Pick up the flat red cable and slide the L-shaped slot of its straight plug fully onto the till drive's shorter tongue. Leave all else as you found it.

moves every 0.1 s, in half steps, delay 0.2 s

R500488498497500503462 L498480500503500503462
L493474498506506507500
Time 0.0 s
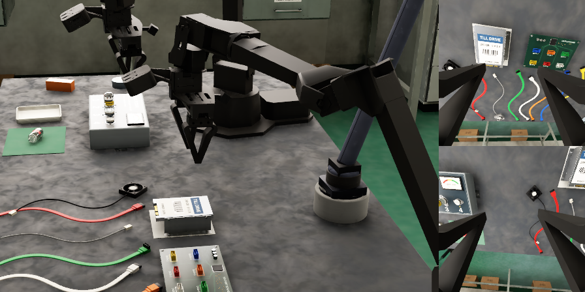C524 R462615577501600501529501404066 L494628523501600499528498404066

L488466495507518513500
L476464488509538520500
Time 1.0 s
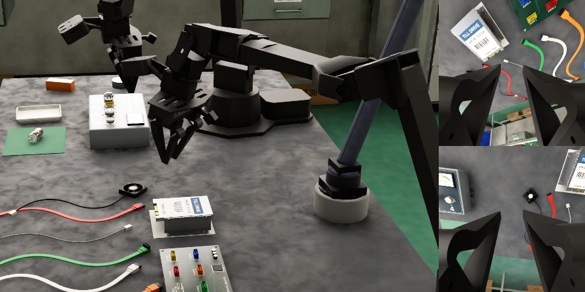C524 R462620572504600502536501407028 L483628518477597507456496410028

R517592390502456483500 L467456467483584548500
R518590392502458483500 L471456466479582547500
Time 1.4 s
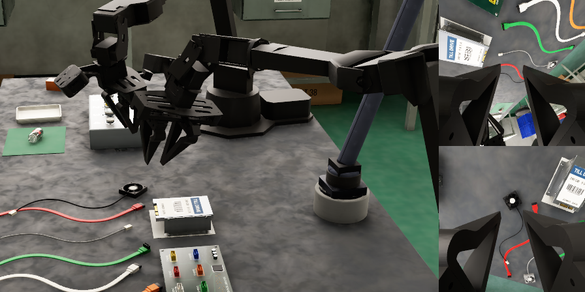C524 R464635557512599507557499418028 L478627513461591513421474444028

R510582433499476490500 L484454469470582551500
R506570457499486494500 L489456472468580552500
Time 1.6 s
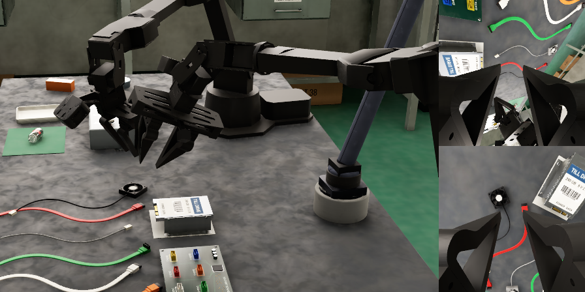C524 R466644550516598510566497425028 L476626511454587516414461468028

R505554478 L493456473464580553500
R503532489498498500500 L498458476469568547500
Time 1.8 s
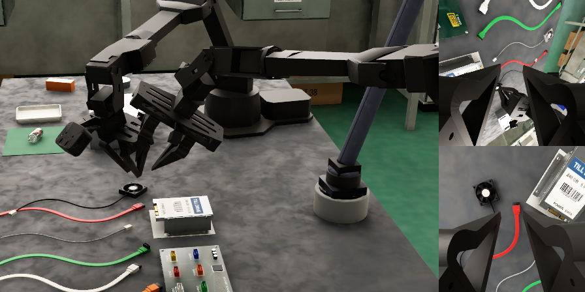C524 R467651545519597513570496429028 L475625509447583520415448494028

L499460482475554539500
R503504497 L500464485487534528500
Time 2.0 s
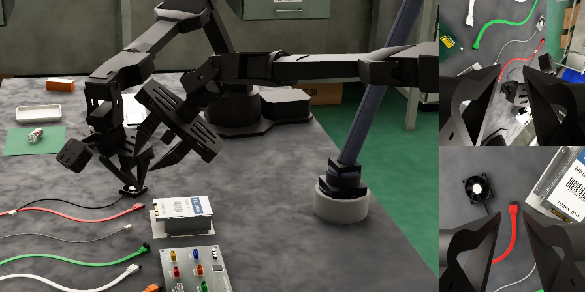C524 R467656544519597513571496430028 L474624507442578523424438520028

hold
hold
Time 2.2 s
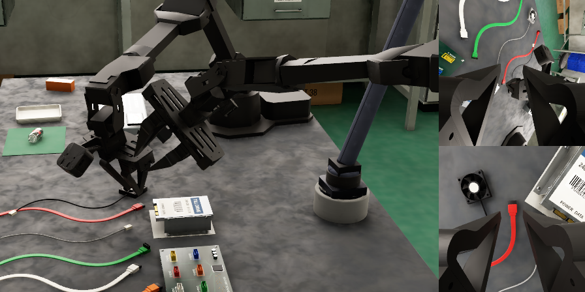C524 R467658544519597514571496430028 L475623505439575526434433536028

hold
R501496498498500500496
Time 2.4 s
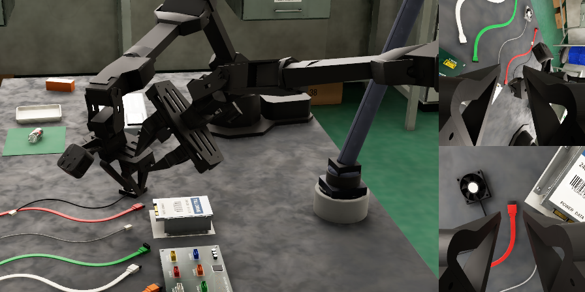C524 R467658544519597514571496430028 L475623505438573528438432540028

R501506498 L498468499504500507500
R501518498499500502500
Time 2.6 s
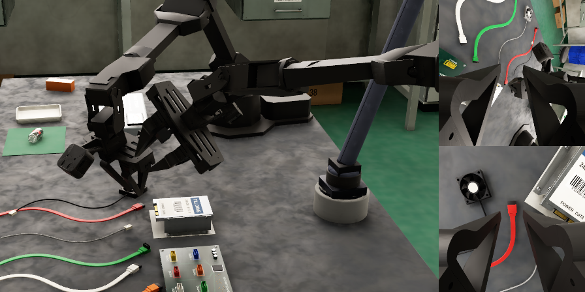C524 R467658544519597514571496430028 L475623505438573528438432540028

R501528496
R501532496
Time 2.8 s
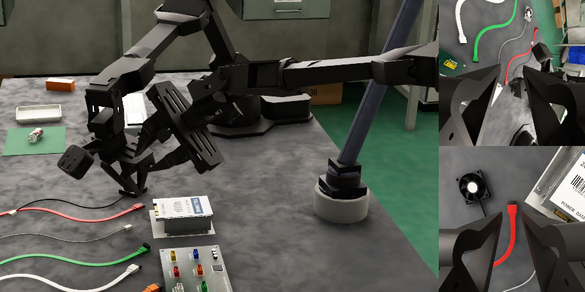C524 R467659544519597514571496430024 L475623505438573528438432540028

R501530496499500502500
R503524497
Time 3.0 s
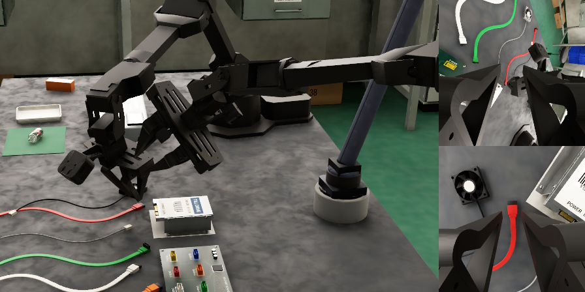C524 R467662544519597514571496430024 L475623505438573527439432540028

hold
hold
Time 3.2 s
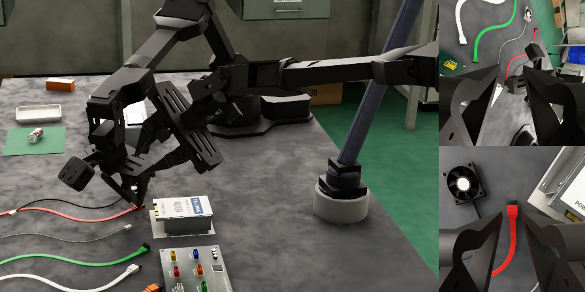C524 R467665544518597514571496430024 L475623505438573527439432540028

hold
hold
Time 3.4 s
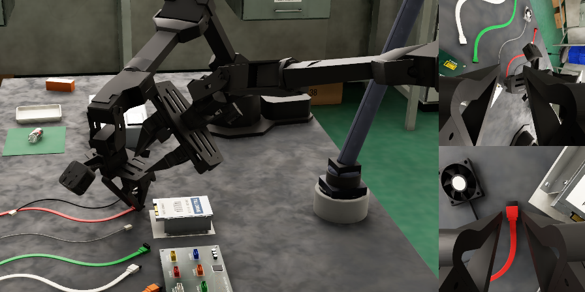C524 R467666544518597514571497430024 L475623505438573527439432540028

R501496498498500500476 L500468500506500507496
hold
hold
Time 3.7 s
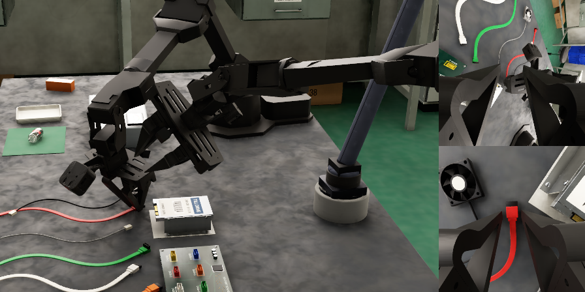C524 R467666544518597514571497430024 L475623505438573527439432540028

hold
hold
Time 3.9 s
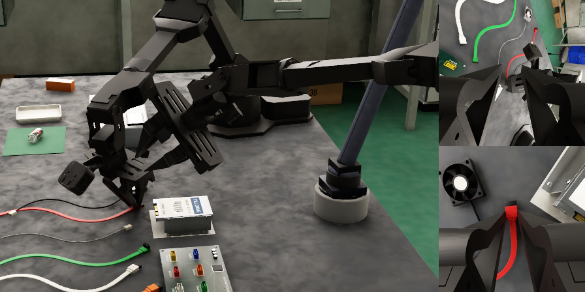C524 R467666544518597514571497429014 L475623505437573528439432540024

hold
R504482491496498501500
R500458485493498504500
R499440482491504498500
R497426480493514489500
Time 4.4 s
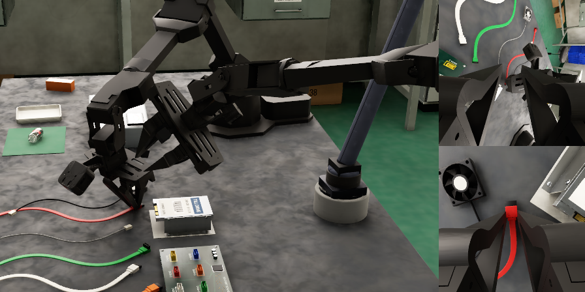C524 R467666544518597514571497429013 L475623505437573528439432540024

R494418475492532477500
R487418472494548467500
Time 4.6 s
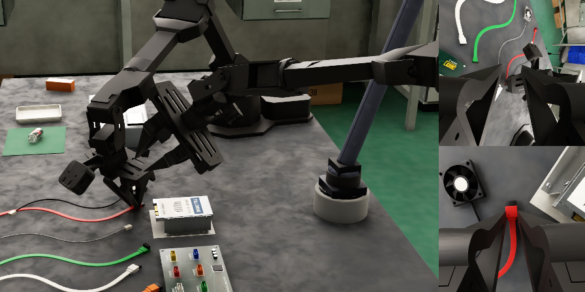C524 R467665544519597514571497429013 L475623505437573528439432540024

R484428469495558458500
R485434467494562452500
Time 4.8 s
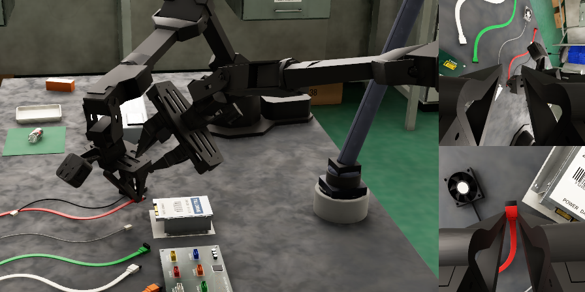C524 R468660542524596512566493425013 L475623505437573528439432540024

R487436464493564450500 L497470505503500505500
R488436460493564450500 L492476517
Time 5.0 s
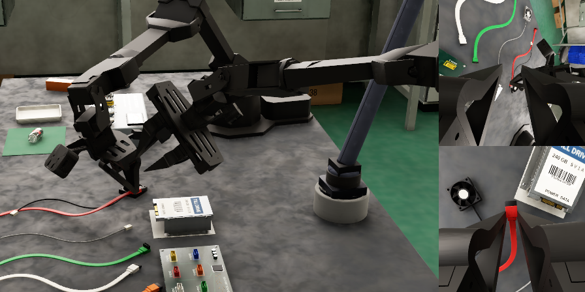C524 R467655540536593507552486415013 L475623505437573528439432540024

R488430460492564451500 L486480533
R486424462490564451500 L481484554503502503500
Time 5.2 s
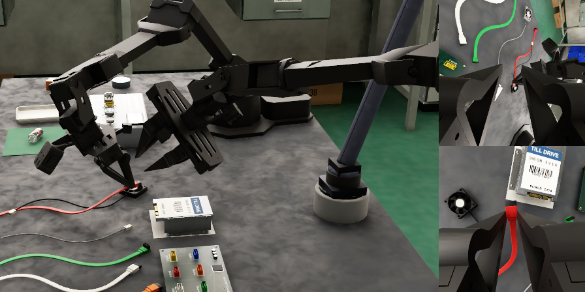C524 R466651538549587498533480408013 L475623505437573528439432540024

R486420462490564451500 L478488574
R484424463490566451500 L473486587
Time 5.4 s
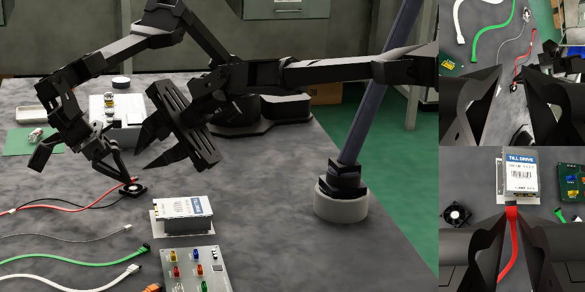C524 R465648535560579488512476403013 L474623506437572528439432540024

R484422463491562455500 L469488588503500503500
R485420467488558462500 L470492578
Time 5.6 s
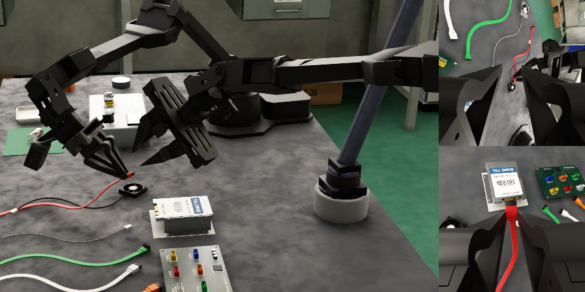C524 R464644533567570475490475404013 L472623511437573528439432540024

R487422472488548470500 L472496559
R490432478488536478500 L472496536
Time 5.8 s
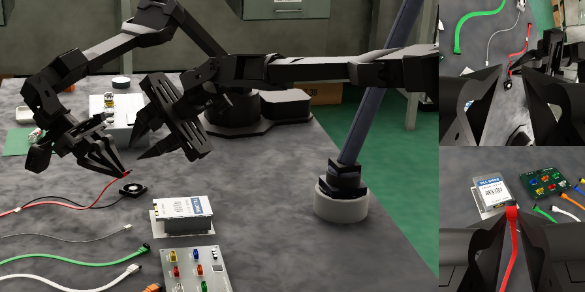C524 R463642530571560463469479407013 L470624518438573528439432540024

R492440485490524486500 L476492520
L482486511
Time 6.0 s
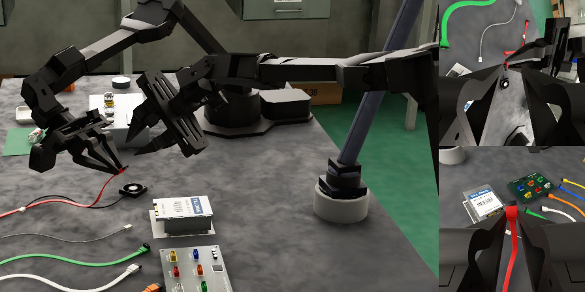C524 R462639528570552452454482413013 L468625523437573528439432541024

hold
hold
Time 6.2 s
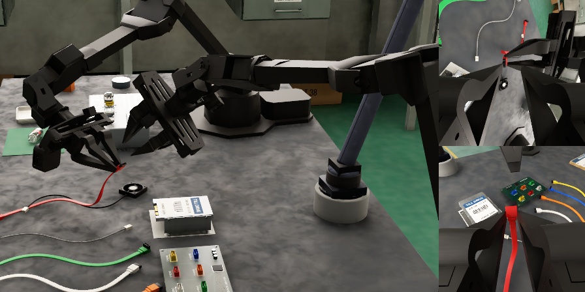C524 R461637526569548446446484417013 L467626525437573528439432541024

L492480502505498503500
hold
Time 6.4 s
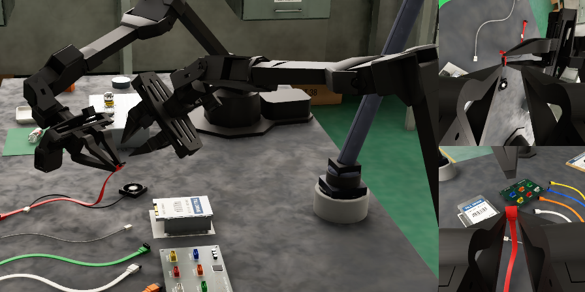C524 R461637526569547445445485418013 L466627525437573528439432541024

hold
hold
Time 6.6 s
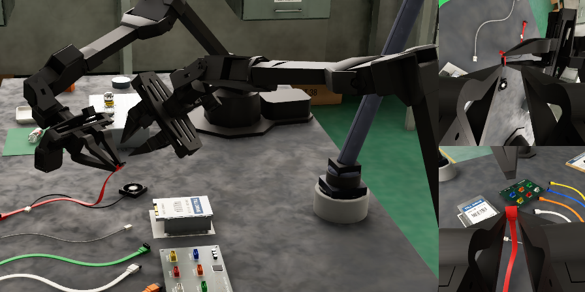C524 R461637526569546445445485418013 L466627525437573528439432541024

hold
hold
